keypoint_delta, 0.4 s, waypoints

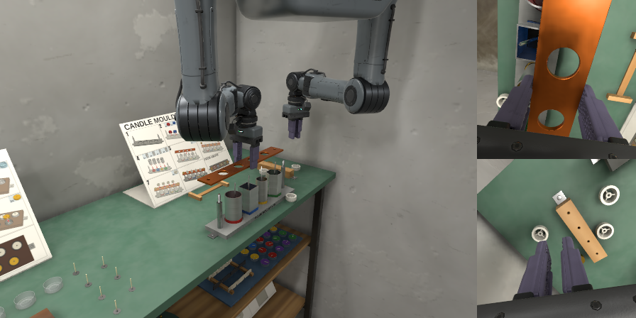R 221 349 1195, 0 100 0, -90 0 -43, 16. L 22 365 938, -1 100 0, -77 0 63, 53. Base. Camera 521, 0 35 94, 100 0 0

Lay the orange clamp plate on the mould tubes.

L521502484508499492493499506 B500500500
